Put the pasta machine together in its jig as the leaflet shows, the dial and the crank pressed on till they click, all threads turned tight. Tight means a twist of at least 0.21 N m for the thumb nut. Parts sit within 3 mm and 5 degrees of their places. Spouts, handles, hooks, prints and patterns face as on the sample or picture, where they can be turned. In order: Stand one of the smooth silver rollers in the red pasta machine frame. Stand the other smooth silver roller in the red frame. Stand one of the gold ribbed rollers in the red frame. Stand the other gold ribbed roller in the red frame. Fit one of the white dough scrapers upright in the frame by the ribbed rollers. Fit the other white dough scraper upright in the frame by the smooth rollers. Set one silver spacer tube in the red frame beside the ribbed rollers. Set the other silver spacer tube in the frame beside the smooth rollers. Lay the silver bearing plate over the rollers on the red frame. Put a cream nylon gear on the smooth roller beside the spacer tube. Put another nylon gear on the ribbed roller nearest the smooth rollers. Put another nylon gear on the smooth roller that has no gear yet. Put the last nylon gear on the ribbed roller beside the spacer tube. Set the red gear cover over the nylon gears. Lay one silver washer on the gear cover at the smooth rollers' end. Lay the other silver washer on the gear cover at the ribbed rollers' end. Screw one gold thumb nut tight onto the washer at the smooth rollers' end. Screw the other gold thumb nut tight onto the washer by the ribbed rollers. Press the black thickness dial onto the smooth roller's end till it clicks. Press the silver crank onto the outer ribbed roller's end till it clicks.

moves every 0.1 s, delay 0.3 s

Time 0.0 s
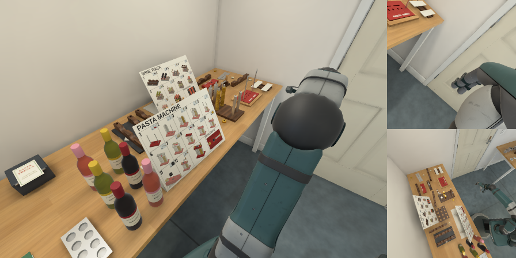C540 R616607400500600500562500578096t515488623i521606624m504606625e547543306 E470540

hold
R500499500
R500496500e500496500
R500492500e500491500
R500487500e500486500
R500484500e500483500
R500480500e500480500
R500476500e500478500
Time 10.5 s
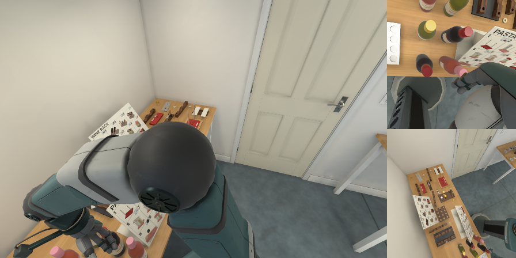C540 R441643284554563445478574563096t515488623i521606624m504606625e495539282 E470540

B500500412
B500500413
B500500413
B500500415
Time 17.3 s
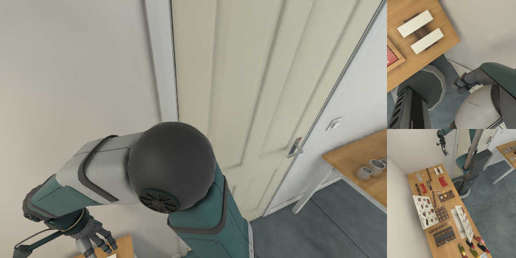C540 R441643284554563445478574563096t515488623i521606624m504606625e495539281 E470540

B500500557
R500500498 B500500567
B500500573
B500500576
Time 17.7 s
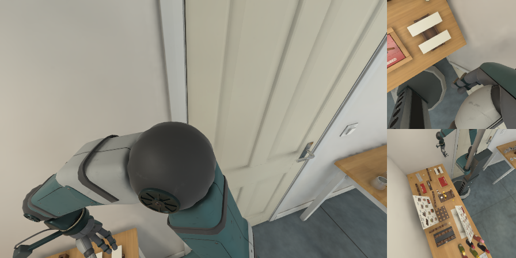C540 R441643284554563445478574563096t515488623i521606624m504606625e495539281 E470540

B500500575
B500500571
B500500563
B500500552
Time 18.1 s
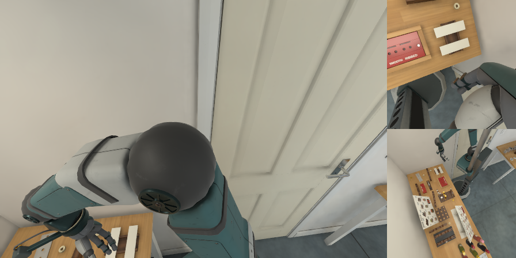C540 R440643283554563445478574563096t515488623i521606624m504606625e495539281 E470540

R500499501 B500500538
B500500524
R500500502
R501500502
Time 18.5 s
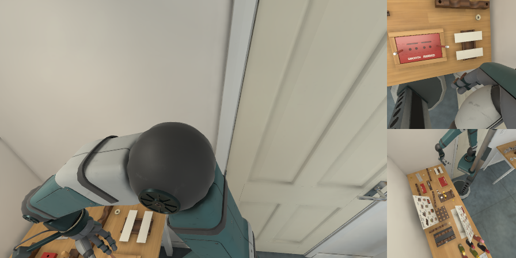C540 R440643283554563445478574563096t515488623i521606624m504606625e495539282 E470540

hold
hold
R500500500
hold
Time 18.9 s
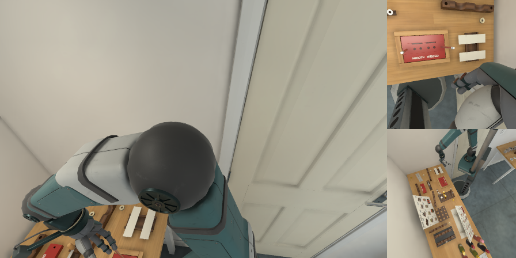C540 R441643284554563445478574563096t515488623i521606624m504606625e495539281 E470540

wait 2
E504502
E522514
E553532
E588554
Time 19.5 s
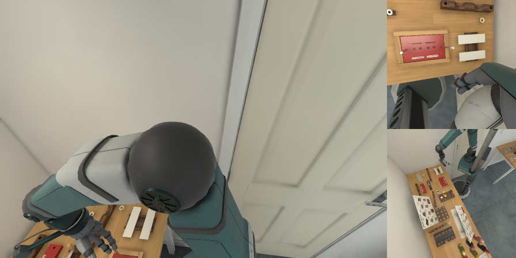C540 R440643284554563445478574563096t515488623i521606624m504606625e495539282 E470540

E617571
E631580
E629578
E610566
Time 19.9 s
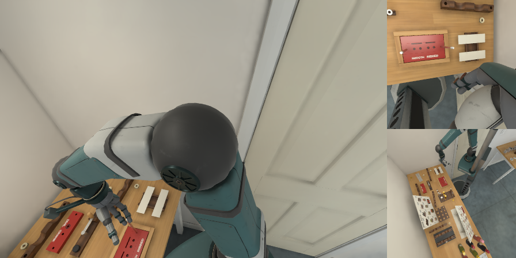C548 R454640297540563434492574567096t515488623i521606624m504606625e507536283 E483547

E576546
hold
hold
hold
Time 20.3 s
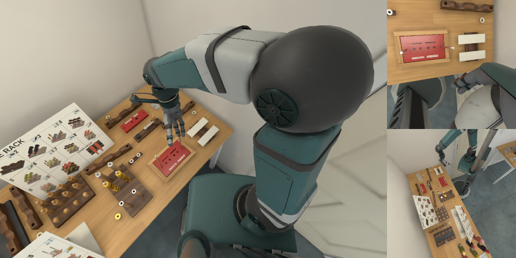C565 R494634316503563423526574562096t515488623i521606624m504606625e532530278 E512565

hold
hold
hold
R500501500
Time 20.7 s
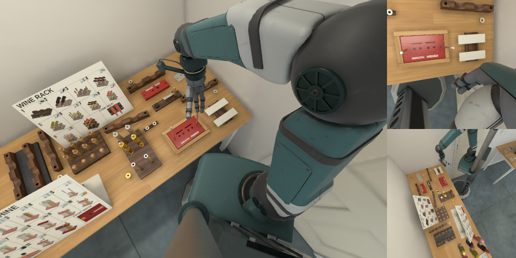C569 R502633318495563423532574559096t515488623i521606624m504606625e536530276 E518569

R501508498
R502517496
R502527495
R503533493
R503536493
R503534493
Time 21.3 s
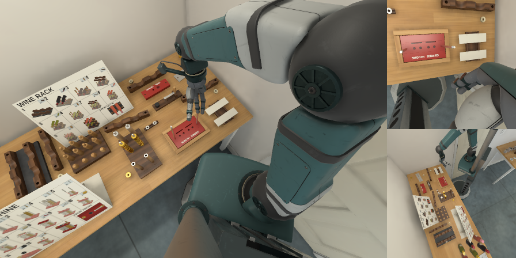C569 R502638317495563423532574559096t515488623i521606624m504606625e535531278 E518569

R502527494
R501519495501499500500
R501510497
hold
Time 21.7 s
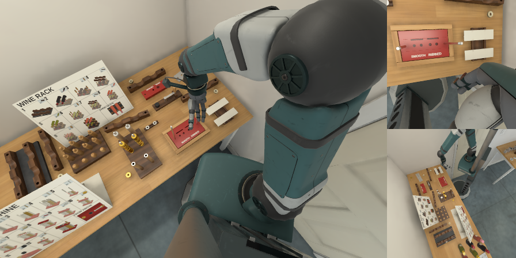C569 R503652314495563422532574559096t515488623i521606624m504606625e531534284 E518569

hold
R500500500500500500500
hold
hold
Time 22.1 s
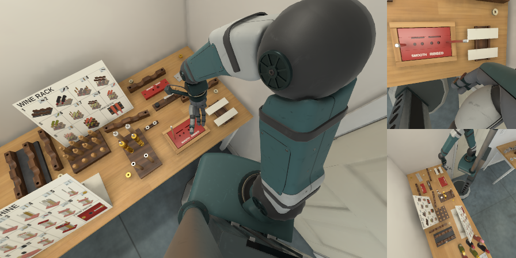C569 R504656313496563423531574559096t515488623i521606624m504606625e531534285 E518569

hold
R498500502502498502500
R496502504505495504500
R495503506507492507500
R495504508509490508500
R494505508510489508500
R493505509511488508500
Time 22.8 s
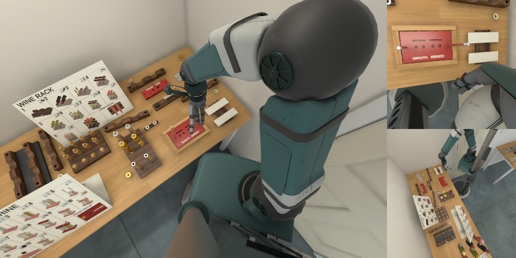C569 R503657314497566425526573564096t515488623i521606624m504606625e531534284 E518569

R493505508511488508500
R494505508512488508500
R494505508512488507500
R493505509512488507500
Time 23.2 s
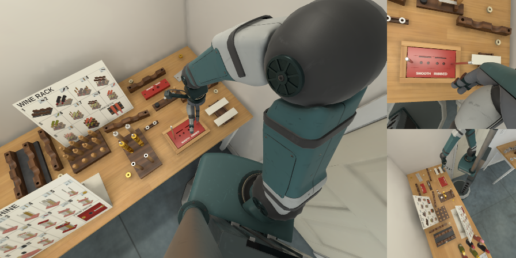C569 R500659318500576435506565576096t515488623i521606624m504606625e532532281 E518569

R493505508512488506500
R493506508513488506500
R494506508513488506500
R494505508513488505500
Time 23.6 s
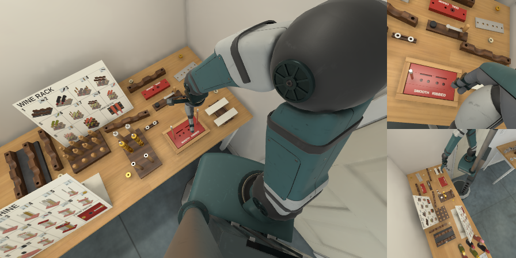C569 R497662322502586449486550585096t515488623i521606624m504606625e533532280 E518569

R494505508513489505500
R494506507513489504500
R493506507514489504500
R493506507514489504500
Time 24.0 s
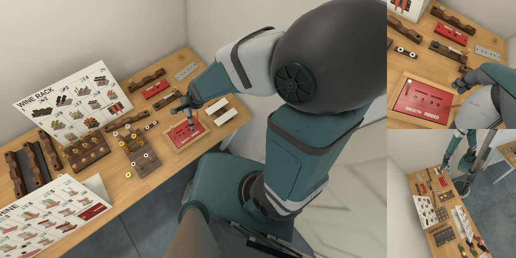C569 R495664326503594466468533589096t515488623i521606624m504606625e532532279 E518569

R494506507514490503500
R494506507513490502500
R495504505511492502500
R497503503508495501500
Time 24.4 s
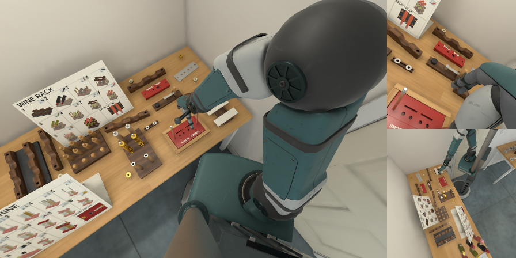C569 R492667330501599486453513587096t515488623i521606624m504606625e530533282 E518569

R499502502504498501500
hold
hold
hold
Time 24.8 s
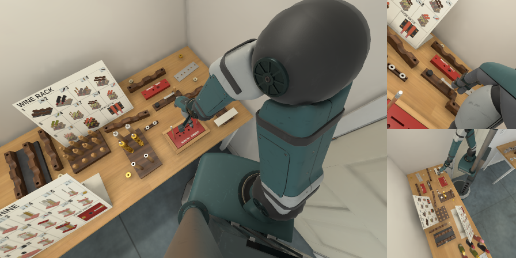C569 R490669333500600500444500583096t515488623i521606624m504606625e528534284 E518569

hold
hold
Ri501500500
Ri502500500m501500500
Rm502500500
Ri502500500m502500500
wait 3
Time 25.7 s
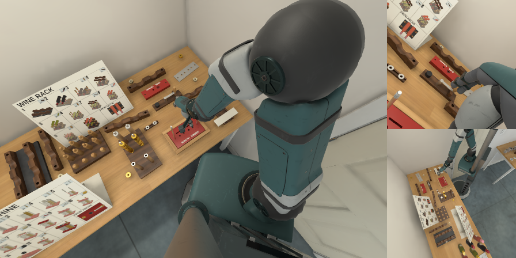C569 R490669333500600500444500583096t515488623i524605624m506606625e528535284 E518569

hold
R494496499500498500500t500511501i500485501m500488500
R487492498500496500500
R476495496500494500500t500514501i500488500m500488500
R465501494500492500500t500512500i500489500m500488500
R453506492500489500500t500512500i500488500m500488500
R445507491500488500500t500511500i500489500m500488500
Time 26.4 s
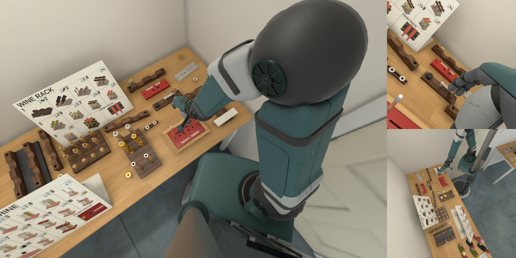C569 R487667333500600500441500581080t515498624i524591626m506596625e527534282 E518569

R442507489500488500500t500510500i500495500m500495500
R442507488500489501500t500503500i500497500m500495500
R441507488500490501500t500503500m500496500
R441508488500490501500t500503499i500497499m500497499
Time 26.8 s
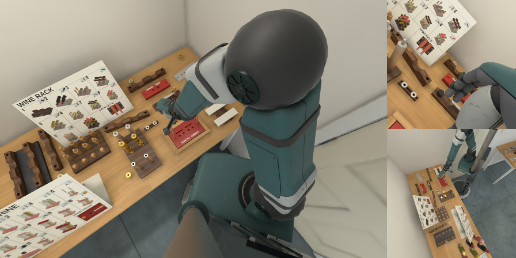C569 R468669330500600500429500571052t515512625i524578626m506581625e517539284 E518569

R442507487500490500500t501515498i499492499m500493498
R443507486500491500500t500504500i500498500m500497500
R443507486500492501500t500497501i500503501m500501501
R443507486500492501500
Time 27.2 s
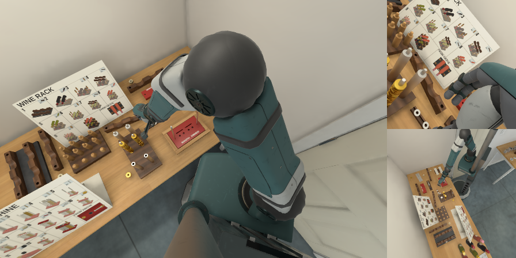C569 R444672326500600500420500559043t515518624i524575625m506577625e505546284 E518569

R447507487500493501500i500503500
R455507488500494501500t500498500
R469509491500496501500
R481510495
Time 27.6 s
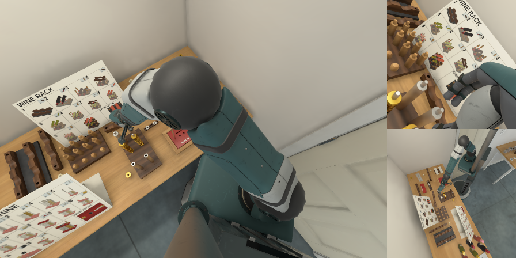C569 R421675321501600500413501549042t515519625i524576626m506576625e494555283 E518569

R491508497
hold
hold
hold
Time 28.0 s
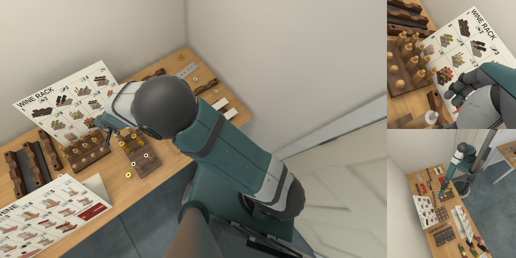C569 R409679318500600500411500545044t515517625i524576625m506576625e489561282 E518569

hold
R501510501
R501520502
R500529503
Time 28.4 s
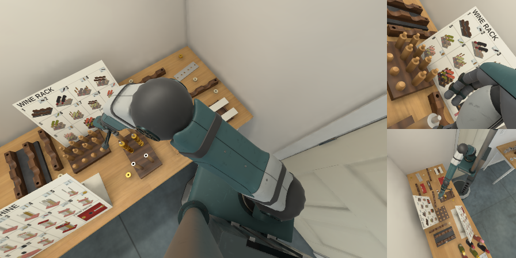C569 R409679318500600500411500545044t515517625i524576625m506576625e488561282 E518569

R500530502
R501526500
R501519500
R501510500
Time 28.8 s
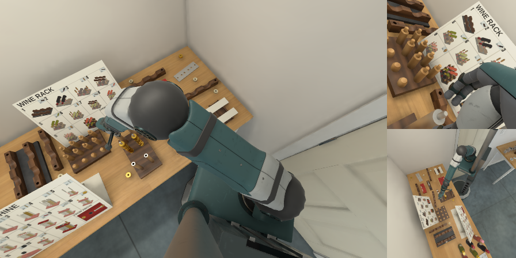C569 R409688319500600500411500545044t515517625i524576625m506576625e485568284 E518569

R500503500
hold
hold
Rt500506500i500495500m500495500
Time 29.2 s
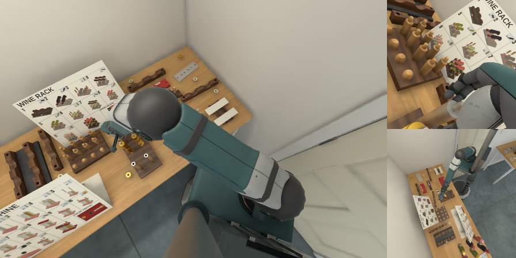C569 R409695319500600500411500545044t515517625i524576625m506576625e483571285 E518569

hold
Rt500506500i500495500m500495500
Rt500505500i500495500m500495500
Rt500505500i500495500m500495500
Rt500505500i500495500m500495500
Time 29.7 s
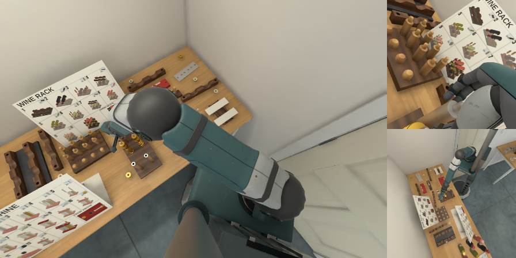C569 R409695319500600500411500545035t515522625i524572625m506572625e483571285 E518569

Rt500505500i500495500m500495500
Rt500505500i500495500m500495500
Rt499500500i500495500m500495500
Rt500502500i500499500m500499500
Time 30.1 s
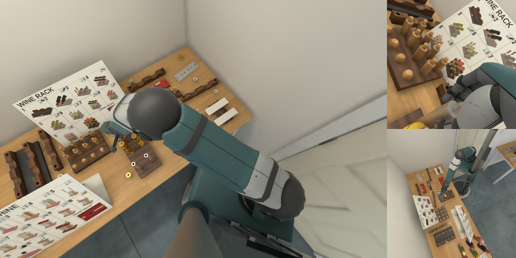C569 R409695319500600500411500545023t515528625i524566625m506566625e483571285 E518569

Rt500509497i499497499m500497498
Rt501517495i499495498m500495497
Rt502520493i499492497m500492496
Rt501518494
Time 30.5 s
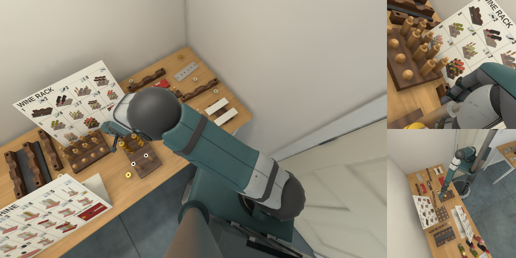C569 R409695319500600500411500545020t515528625i524563626m506563626e483571285 E518569

R500498500t501517495m500491497
R500494500
R500488500
R500483500
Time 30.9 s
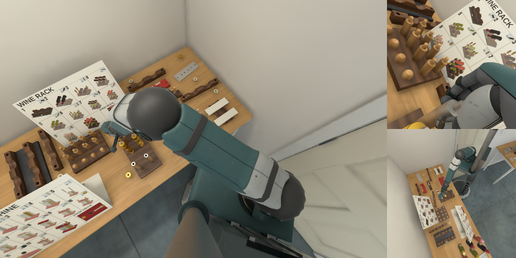C569 R409695319500600500411500545017t515531624i524563625m506564625e483571285 E518569

R500483500
R501490500
hold
hold
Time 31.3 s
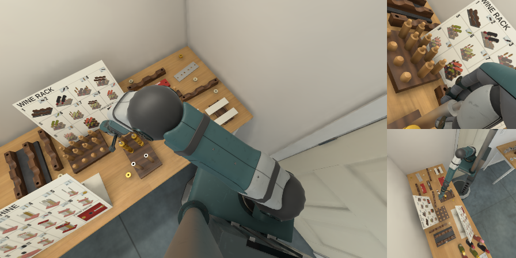C569 R409690319500600500411500545017t515531624i524563625m507563626e485567284 E518569

hold
R500487500
R500472500
R500456500
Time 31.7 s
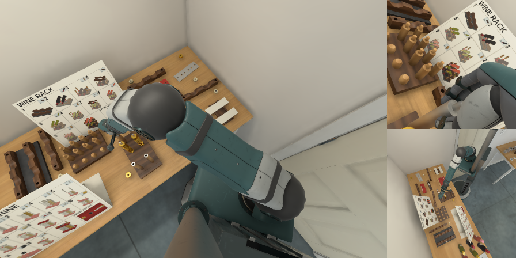C569 R409689319500600500411500545017t515531624i524563625m507563626e485567284 E518569

R501447499
R501442500
R503441501
R513444505500502500500
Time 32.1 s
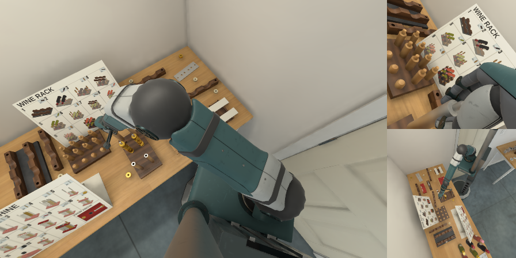C569 R409676319500600500411500545017t515531624i524563625m507563626e491557281 E518569

R524449510500504500500
R537463516500506500500
R547478520500507499500
R553491522500508499500
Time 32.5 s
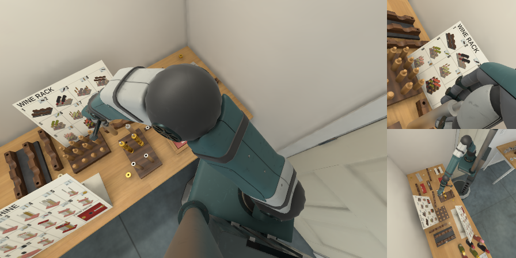C569 R412653320499600500412499547017t515531624i524563625m507563626e503544277 E518569

R555497523501509500500t502517495m499491496
R557499523501510500500
R557500523500510499500
R557500522500511499500
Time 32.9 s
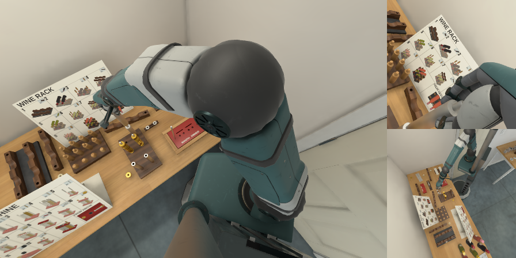C569 R431645328500600501417499556017t515531624i524563625m507563626e516536276 E518569

R557501522501511500500
R558505521501511500500
R556512520500511499500
R547527517500510499500
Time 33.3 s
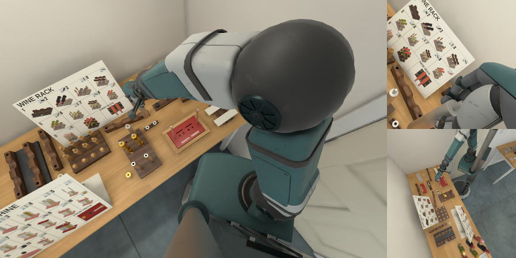C569 R454645336499600501426499568017t516531624i524563625m506563625e526532275 E518569

R536541514500508500500
R522552509500505500500
R512556505
R505558502
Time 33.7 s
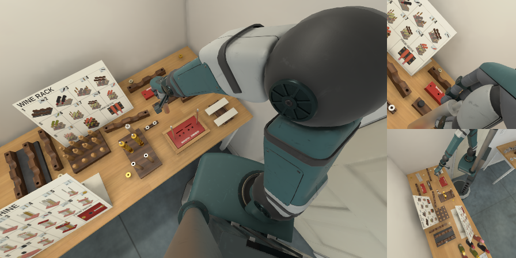C569 R474653343500600502437498578017t516531624i524563625m506563625e528533280 E518569

R502556501
R503547498
R505535494
R511521486
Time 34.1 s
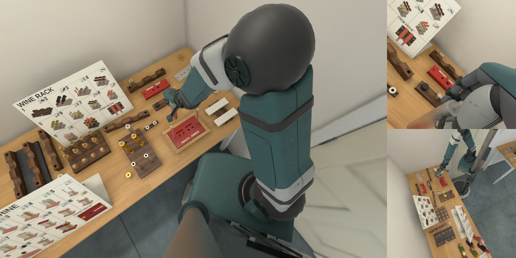C569 R478676344500600502440499580017t516531624i524563625m506563625e518545296 E518569

R516511479
R517505477500500500500
R515503479
R512503484
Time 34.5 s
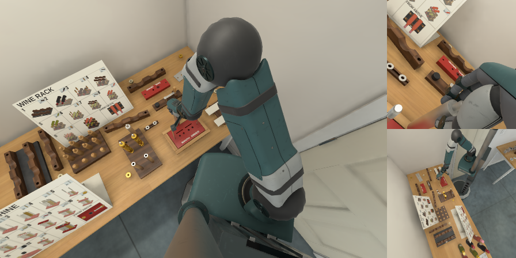C569 R481689340500600502440498580017t516531624i524563625m506563625e514552301 E518569

R509502488
R505501494
hold
hold
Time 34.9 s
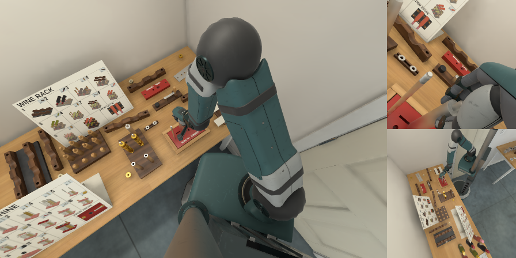C569 R487691333500600502440498580017t516531624i524563625m506563625e514552301 E518569

hold
R500499499
hold
Ri498491497
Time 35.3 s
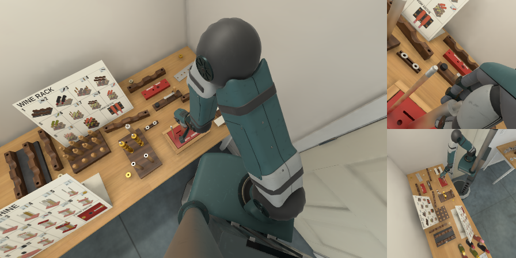C569 R488691332500600502440499580017t516531624i524563625m506563625e514552301 E518569

hold
R500500500
R500502500
R501504499
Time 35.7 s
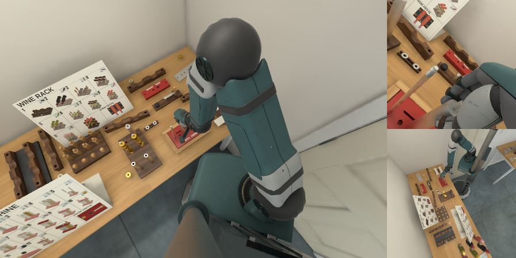C569 R487691332500600502440499580017t516531624i524563625m506563625e514552301 E518569

R501504499
R501503500
hold
R500500500
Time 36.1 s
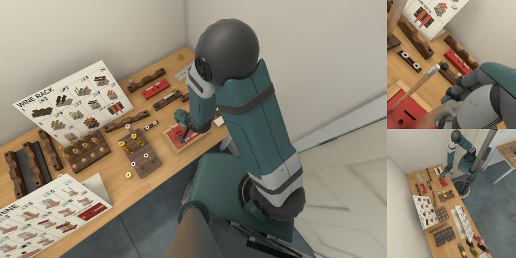C569 R488693331500600502440499580017t516531624i524563625m506563625e513553302 E518569

hold
hold
R500501500
R500503500
R500503500
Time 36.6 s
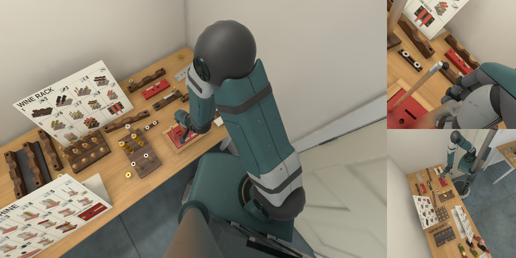C569 R488694332500600502440499580017t516531624i524563625m506563625e513554303 E518569

R501502500
R501501499
hold
hold
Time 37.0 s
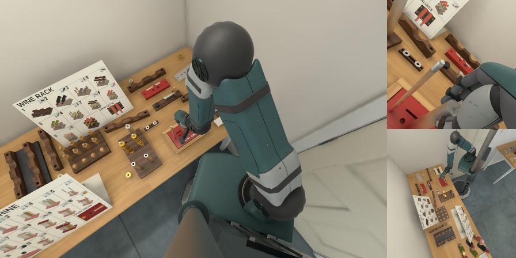C569 R487695332500600502440499580017t516531624i524563625m506563625e512555303 E518569

hold
R500501500t500508498i499495499m500496499
Rt501500500i500499500m500499500
Rt500498500i500502500m500502500
Rt500496500i500504500m500504500
Rt500490500i500510500m500510500
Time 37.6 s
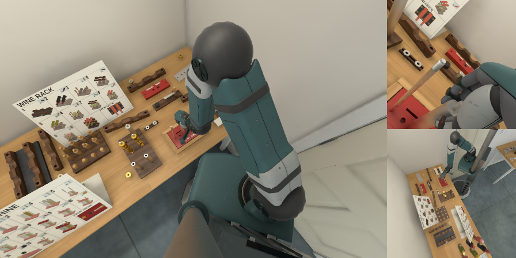C569 R487695332500600502440498580018t516530625i524563625m506563625e512555304 E518569

Rt499491500i500510500m500510500
Rt499495500i500505500m500506500
Rm501501500
hold
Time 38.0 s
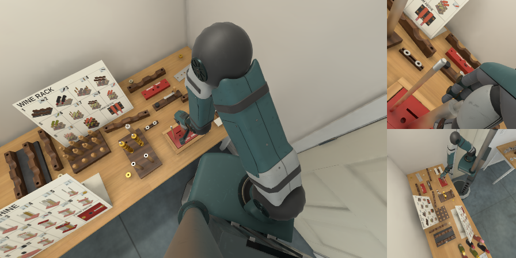C569 R488695331500600502440499580033t516523625i524570625m506570625e512555304 E518569

hold
R500496500
R500489500
R500479500
R501471500
